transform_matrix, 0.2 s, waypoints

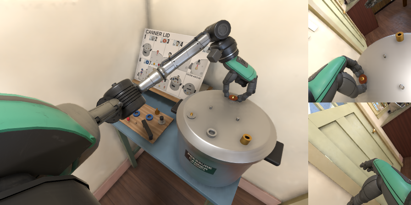R 365 -452 282, 96 22 -16, 23 -97 6, 96, tips 15 -12 123, 21 106 124, 4 106 125, -13 107 122, -28 104 102. L 564 71 277, 0 -1 -100, -16 99 -1, 26, tips 14 -25 125, 24 -66 126, 6 -65 126, -10 -43 56, -22 -42 50. Base. Head 38 38. Camera 120 53 606, 55 48 -68, 61 -79 -7
right matrix: 0.146 0.230 0.962 0.365 0.097 -0.971 0.217 -0.452 0.984 0.062 -0.164 0.282; gripper: 0.096; thumb: 0.015 -0.012 0.123; index: 0.021 0.106 0.124; middle: 0.004 0.106 0.125; ring: -0.013 0.107 0.122; little: -0.028 0.104 0.102
left matrix: -0.987 -0.161 -0.005 0.564 -0.161 0.987 -0.013 0.071 0.007 -0.012 -1.000 0.277; gripper: 0.026; thumb: 0.014 -0.025 0.125; index: 0.024 -0.066 0.126; middle: 0.006 -0.065 0.126; ring: -0.010 -0.043 0.056; little: -0.022 -0.042 0.050
base: 0.000 0.000 0.000
head: 0.659 0.661

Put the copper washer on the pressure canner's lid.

right matrix: 0.147 0.230 0.962 0.365 0.097 -0.971 0.217 -0.452 0.984 0.062 -0.165 0.282
left matrix: -0.987 -0.160 -0.005 0.565 -0.160 0.987 -0.014 0.071 0.007 -0.013 -1.000 0.287; gripper: 0.044; thumb: 0.014 -0.015 0.125; index: 0.024 -0.074 0.126; middle: 0.006 -0.077 0.125; ring: -0.010 -0.042 0.059; little: -0.022 -0.041 0.053
